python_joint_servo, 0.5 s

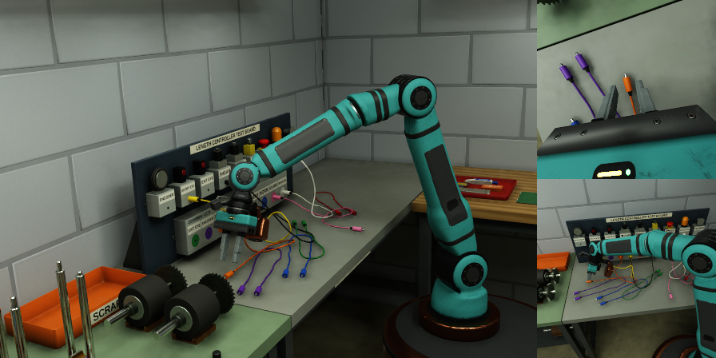R joints -57 13 101 22 49 126, 424 681 56, -7 41 -91, 99 16 0, 32. Camera -695 1761 668, 64 -72 -25, -75 -65 -5
arm.servo_j([-0.998, 0.230, 1.770, 0.389, 0.848, 2.191])
arm.gripper.move(0.032)

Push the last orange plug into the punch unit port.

arm.servo_j([-0.999, 0.237, 1.783, 0.391, 0.827, 2.187])
